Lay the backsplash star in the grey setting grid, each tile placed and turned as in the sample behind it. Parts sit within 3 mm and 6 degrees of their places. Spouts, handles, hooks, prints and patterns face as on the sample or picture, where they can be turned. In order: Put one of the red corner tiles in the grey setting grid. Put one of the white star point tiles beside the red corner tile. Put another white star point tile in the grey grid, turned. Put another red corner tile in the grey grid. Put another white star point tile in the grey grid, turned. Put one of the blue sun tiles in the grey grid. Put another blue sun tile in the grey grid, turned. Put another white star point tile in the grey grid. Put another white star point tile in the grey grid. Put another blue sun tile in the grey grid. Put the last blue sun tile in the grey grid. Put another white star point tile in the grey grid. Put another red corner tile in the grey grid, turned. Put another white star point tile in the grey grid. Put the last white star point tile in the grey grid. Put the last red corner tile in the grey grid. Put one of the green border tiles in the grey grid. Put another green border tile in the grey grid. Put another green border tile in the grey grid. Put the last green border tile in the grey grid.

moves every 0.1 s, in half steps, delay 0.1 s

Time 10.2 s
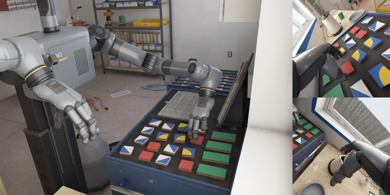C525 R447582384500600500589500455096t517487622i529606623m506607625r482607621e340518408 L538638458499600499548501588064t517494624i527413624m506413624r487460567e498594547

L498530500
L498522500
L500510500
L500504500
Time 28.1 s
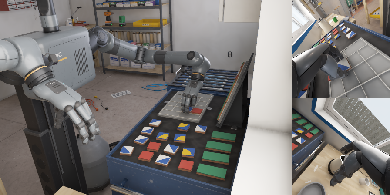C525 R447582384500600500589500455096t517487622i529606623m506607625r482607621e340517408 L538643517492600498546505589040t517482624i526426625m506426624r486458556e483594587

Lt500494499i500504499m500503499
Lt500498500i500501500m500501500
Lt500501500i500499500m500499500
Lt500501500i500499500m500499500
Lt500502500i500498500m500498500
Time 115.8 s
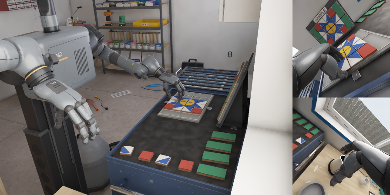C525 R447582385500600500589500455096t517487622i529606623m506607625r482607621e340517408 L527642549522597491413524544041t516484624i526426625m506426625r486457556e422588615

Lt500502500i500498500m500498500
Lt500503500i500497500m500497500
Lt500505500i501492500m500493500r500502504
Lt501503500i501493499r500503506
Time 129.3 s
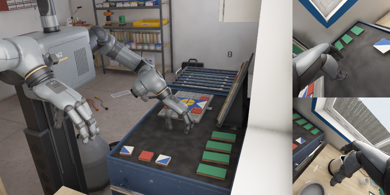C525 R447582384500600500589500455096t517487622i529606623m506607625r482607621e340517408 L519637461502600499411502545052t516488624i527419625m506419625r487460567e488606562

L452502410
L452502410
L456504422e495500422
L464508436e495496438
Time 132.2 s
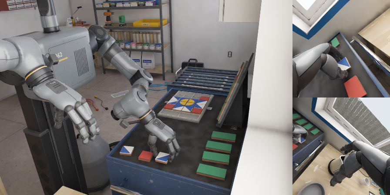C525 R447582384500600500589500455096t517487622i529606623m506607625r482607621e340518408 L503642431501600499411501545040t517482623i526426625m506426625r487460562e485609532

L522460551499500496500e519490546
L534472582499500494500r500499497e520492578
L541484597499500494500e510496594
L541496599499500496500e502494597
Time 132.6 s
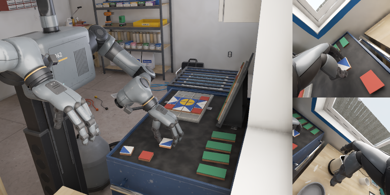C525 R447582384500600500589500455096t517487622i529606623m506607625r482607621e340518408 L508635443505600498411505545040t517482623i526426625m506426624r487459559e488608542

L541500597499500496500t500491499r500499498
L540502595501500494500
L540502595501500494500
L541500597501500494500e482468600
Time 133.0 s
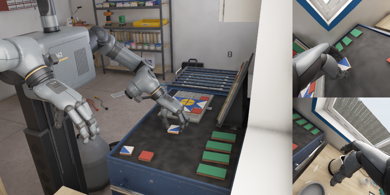C525 R447582384500600500589500455096t517487622i529606623m506607625r482607621e340518408 L518635465509600498411509545040t516482623i526426625m506426624r487458557e487606564

L541500597499500496500e478460598
L541502597499500496500e471456593
L541502597501500494500e468450588
L540500595501500494500e466444584
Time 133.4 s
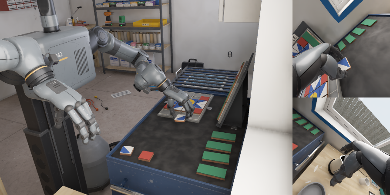C525 R447582385500600500589500455096t517487622i529606623m506607625r482607621e340517408 L527635487513599497412512545040t516482623i526426625m506426624r487458557e481598586

L540500595499500494500e463438576
L541502597499500494500e460430571
L541502597499500494500
L541502597
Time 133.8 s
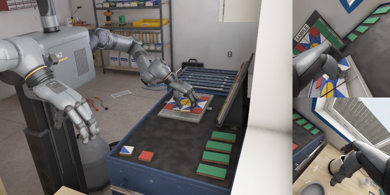C525 R447582384500600500589500455096t517487622i529606623m506607625r482607621e340518408 L536635508517598497412517545040t516482623i526426625m506426624r487458557e473584603

L541502597501500496500
L540500595501500494500
L540502595499498494500e471438522
L540502595499500494500
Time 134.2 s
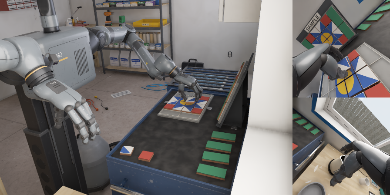C525 R447582384500600500589500455096t517487622i529606623m506607625r482607621e340518408 L545636530521598497413520545040t516482623i526426625m506426624r487458557e465568612

L535504584499500494500
L529506571
L521510549502500498500
L513510531502500498500
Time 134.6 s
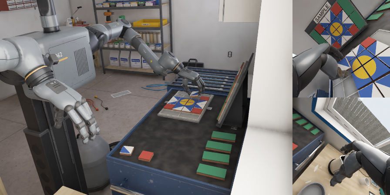C525 R447582385500600500589500455096t517487622i529606623m506607625r482607621e340518408 L552637547524597496413523545040t516482623i526426625m506426624r487458557e459560615

L506506513
hold
hold
hold
L498510502494500501500
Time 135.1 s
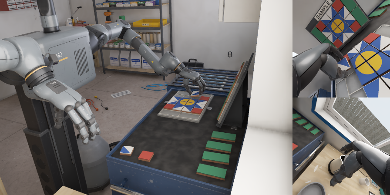C525 R447582384500600500589500455096t517487622i529606623m506607625r482607621e340518408 L553638550525597496414524545040t516482623i526426625m506426624r487458557e458561616

L499520504490500501500
L499520504
L498514502
L496508499
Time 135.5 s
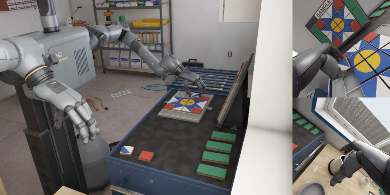C525 R447582385500600500589500455096t517487622i529606623m506607625r482607621e340518408 L553641550524597492414525544040t516482623i526426625m506426624r487458557e456566616

L495502497
hold
L496502499
L498502500
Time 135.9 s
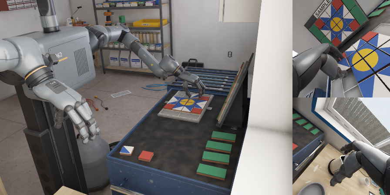C525 R447582384500600500589500455096t517487622i529606623m506607625r482607621e340518408 L553642550524597492414525544040t516482623i526426625m506426624r487458557e456567616

L498502500498500502500t502491499r500499500
hold
L500502500500500500500
hold
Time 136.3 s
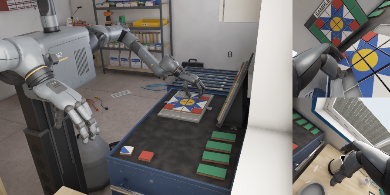C525 R447582385500600500589500455096t517487622i529606623m506607625r482607621e340518408 L552642550523597492413525543040t516482623i526426625m506425624r486457556e456566616

hold
Lt501496500i500503500m500502500
Lt499500500i500501500m500501500
Lt500501500i500499500m500499500
Lt500502500i500498500m500498500
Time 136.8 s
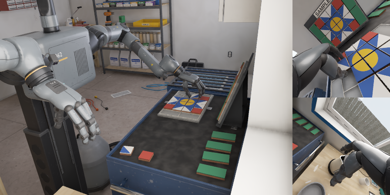C525 R447582384500600500589500455096t517487622i529606623m506607625r482607621e340518408 L552642550523597492413525543041t516482624i526425625m506425625r486457556e456566616

Lt500503500i500498500m500498500
Lt500504500i500497500m500498500
Lt501508500i501495500m500495500r500502504
Lt501509500r500502506
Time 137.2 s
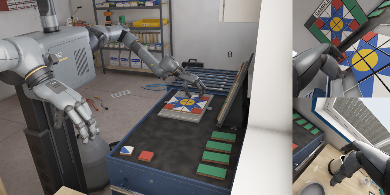C525 R447582384500600500589500455096t517487622i529606623m506607625r482607621e340518408 L552642550523597492413525544044t515483623i526422625m506422625r486457557e456566616

Lt502509500r500502507
Lt502508500r500501506
hold
Lt501507501r500500503
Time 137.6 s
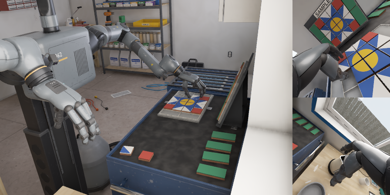C525 R447582384500600500589500455096t517487622i529606623m506607625r482607621e340518408 L552642550523597492413525544053t517488623i527418625m506418625r487460565e456566616

L498500502
L498492502
L491482491500498500500
L478472471500498502500t500498500
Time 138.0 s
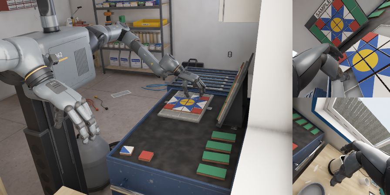C525 R447582385500600500589500455096t517487622i529606623m506607625r482607621e340518408 L552641550523597492413524543059t517494624i527418625m506418625r487460567e456565616

L461474451500498502500t499495500
L445482431501496504500e510492497
L436492422503494506500
L435498418503496504500
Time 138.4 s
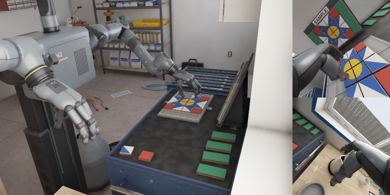C525 R447582385500600500589500455096t517487622i529606623m506607625r482607621e340518408 L542636538521598493411522541055t517490624i527418625m506418625r487459567e457562616

L435502418501496504500
L436502420501496506500
L434500421501496506500
L434500419501496506500
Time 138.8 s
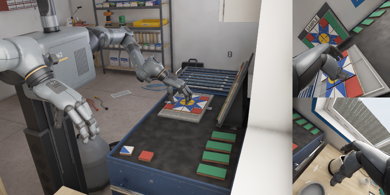C525 R447582385500600500589500455096t517487622i529606623m506607625r482607621e340518408 L528636520518598495409518538055t517489624i527418625m506418625r487459567e461571614

L434502419501496506500e530584455
L436502420501494506500e530586445
L436502420501494506500e527588433
L435502418501496506500e525586422
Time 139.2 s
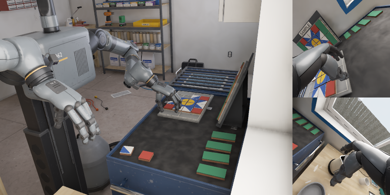C525 R447582384500600500589500455096t517487622i529606623m506607625r482607621e340518408 L513636502514599497407514535055t517489624i527418625m506418625r487459567e467590604

L434502419501496506500e523580412
L434502421501496506500e519572406
L436500420501496506500e513564399
L436502420501496506500e509556396
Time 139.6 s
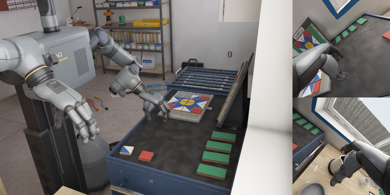C525 R447582385500600500589500455096t517487622i529606623m506607625r482607621e340518408 L498637484510599498406510532055t517489624i527418625m506418625r487459567e472608585

L434502419501494506500e502548393
L434502419501494506500e496538391
L434502419501496506500e489530395
L434502421501496506500e483524397
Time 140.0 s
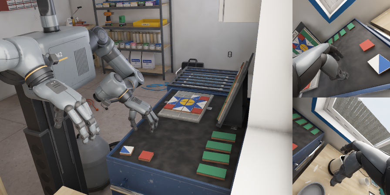C525 R447582384500600500589500455096t517487622i529606623m506607625r482607621e340517408 L483637466506600499404506528055t517489624i527418625m506418625r487459567e473618561

L439504426499496506500e478518408
L448508437499496506500e477510425
L463510453
L476514471
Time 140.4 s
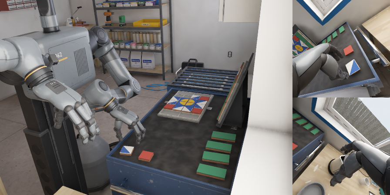C525 R447582384500600500589500455096t517487622i529606623m506607625r482607621e340518408 L471638450502600500403502525055t517489624i527418625m506418625r487459567e469622540

L488512486498500502500
hold
hold
hold
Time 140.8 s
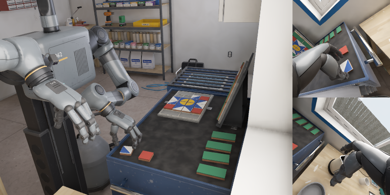C525 R447582384500600500589500455096t517487622i529606623m506607625r482607621e340517408 L468640447501600499403502525055t517489624i527418625m506418625r487459567e467623536

hold
L500514502
L500526502
L500526502
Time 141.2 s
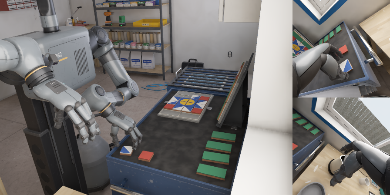C525 R447582384500600500589500455096t517487622i529606623m506607625r482607621e340517408 L468642448501600499403502525055t517489624i527418625m506418625r487459567e466623537

L500520502
L500512500
hold
hold
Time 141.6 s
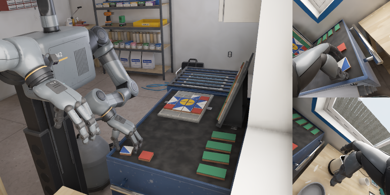C525 R447582384500600500589500455096t517487622i529606623m506607625r482607621e340517408 L468646448501600499403502525055t516489624i527418625m506418625r487459567e466624539

Lt500499500
Li500503500m500503500
Lt500494500i499508500m500509500
L500498500t500490500i499512500m500512500
Lt500490500i499511500m500511500
Lm500506500
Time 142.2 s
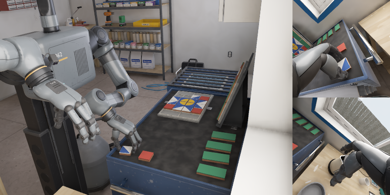C525 R447582384500600500589500455096t517487622i529606623m506607625r482607621e340517408 L468646448501600499403502525041t516484624i526427625m506427625r487459567e466624539

Lt501496499i500502499m500501499
Lt501491498i500503499m500502498r500500497
Lt501490498m500503498
L500498500t501489499i500506499m500505499r500500497
L500488500502498500500t501490499r500500497
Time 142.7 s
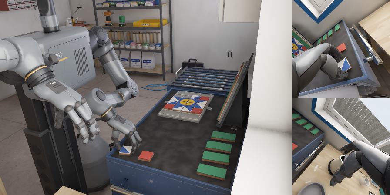C525 R447582384500600500589500455096t517487622i529606623m506607625r482607621e340517408 L468646448501600499403502525040t516484624i526427625m506427625r487459565e466624539

L500476502r500500497
L505462507500502500500
L513454520500504498500r500500497e519492507
L531460548501504496500e528490538
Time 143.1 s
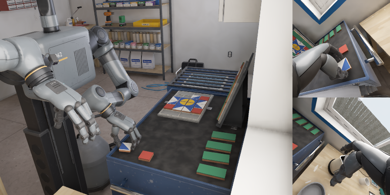C525 R447582384500600500589500455096t517487622i529606623m506607625r482607621e340517408 L469641448502600500403502525040t516484624i526428625m506428625r487459561e466623537

L549474574501504494500e529490573
L559488586501504494500r500499498e524486597
L561496588499504494500e518478609
L559500586501504494500e513472613
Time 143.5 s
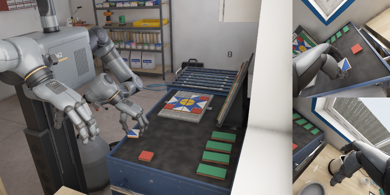C525 R447582384500600500589500455096t517487622i529606623m506607625r482607621e340518408 L479635462505600500404505528040t517484624i526428625m506428625r487459559e472621552

L557500587501506494500r500499499e505462615
L559500586501506494500e497452618
L559500586501504494500e489440615
L557502585501504496500e452460602
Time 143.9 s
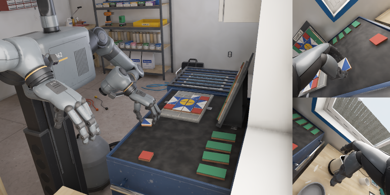C525 R447582384500600500589500455096t517487622i529606623m506607625r482607621e340518408 L492635482510600500406509532040t516484624i526428625m506428625r487458557e473612578

L557502583501504496500e392510576
L557502585501504494500e356538551
L557502589501504492500e368522538
L560502590501504492500e409488544
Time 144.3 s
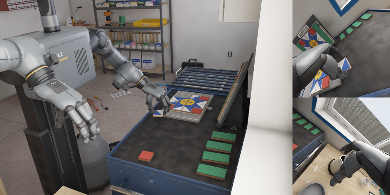C525 R448582385500600500589500455096t517487622i529606623m506607625r482607621e340518408 L505635500513599499407512536040t517484624i526428625m506428625r486458557e453611595

L561502588501504494500
L563502588501504494500
L561502588499504494500
L559502588499504494500
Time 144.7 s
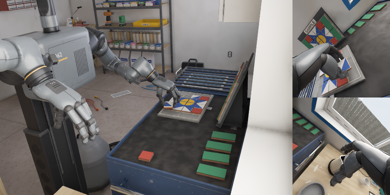C525 R447582384500600500589500455096t517487622i529606623m506607625r482607621e340518408 L518635520517599499409516539040t517484624i526428625m506428625r486458557e439604605

L557500587501504494500
L559500586501504494500
L559502584499504494500e494456525
L554504577499504494500
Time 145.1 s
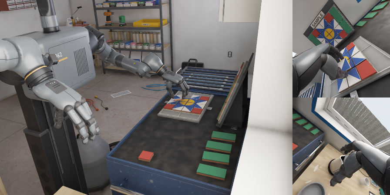C525 R447582384500600500589500455096t517487622i529606623m506607625r482607621e340518408 L531635539521598498412520542040t517484624i526428625m506428625r486458557e434595612

L544506566501502494500
L531508546501502496500
L518508528
L508506513
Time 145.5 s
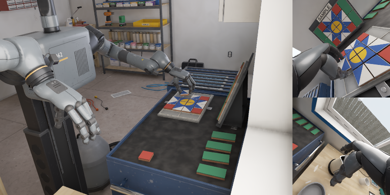C525 R447582385500600500589500455096t517487622i529606623m506607625r482607621e340518408 L541637554525597497414523544040t517484624i526428625m506428625r486458557e434588616

hold
hold
hold
L502510500496502499500
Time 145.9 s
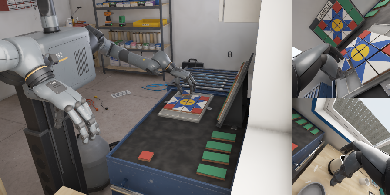C525 R447582384500600500589500455096t517487622i529606623m506607625r482607621e340518408 L543638555525597497414524544040t517484624i526428625m506428625r486458557e434587616

L504518499492504499500
L502518500
L500514498
L498508498
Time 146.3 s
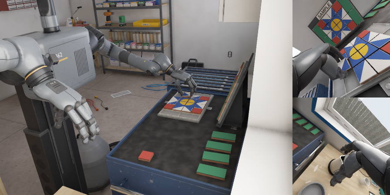C525 R447582385500600500589500455096t517487622i529606623m506607625r482607621e339518408 L543641555525597493414525545040t517484624i526428625m506428625r486458557e434588615

L496502499
L494502499
hold
hold
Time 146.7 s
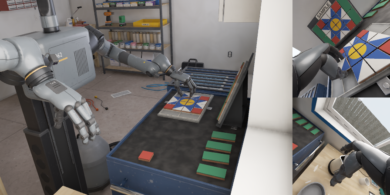C525 R447582384500600500589500455096t517487622i529606623m506607625r482607621e340518408 L542642555525597493414526545039t516484624i526427625m506428625r486458557e434589615

hold
hold
L502498502500502500500
L504496501498502498500
L504498501
